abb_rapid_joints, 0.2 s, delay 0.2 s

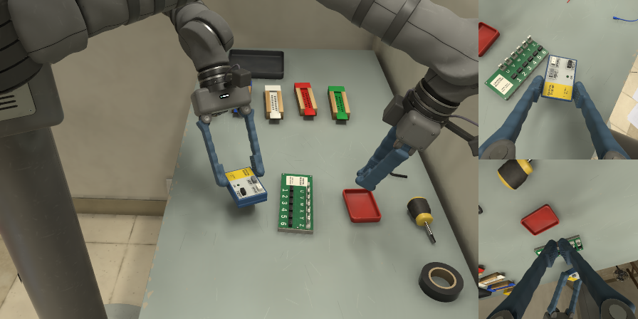R joints 99 -16 117 74 34 111 -46, 540 -345 103, -27 24 -93, -68 -74 1, 2. L joints 68 11 -90 108 -134 64 -11, 368 -207 67, -1 -62 -79, -100 3 -1, 54. Camera 103 -793 601, 32 72 -61, 91 -41 0
T_ROB_R: MoveAbsJ [99.5,-15.7,116.7,74.4,33.6,110.7,-46.2], vmax, fine, tool0;
T_ROB_R: g_MoveTo 2.3;
T_ROB_L: MoveAbsJ [67.9,11.1,-89.8,108.1,-133.6,64.4,-11.3], vmax, fine, tool0;
T_ROB_L: g_MoveTo 53.8;

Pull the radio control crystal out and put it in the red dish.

T_ROB_R: MoveAbsJ [93.3,-14.7,116.8,64.8,37.5,109.4,-41.6], vmax, fine, tool0;
T_ROB_R: g_MoveTo 0.2;
T_ROB_L: MoveAbsJ [64.4,15.2,-92.5,109.9,-133.8,60.9,-14.9], vmax, fine, tool0;
T_ROB_L: g_MoveTo 43.9;
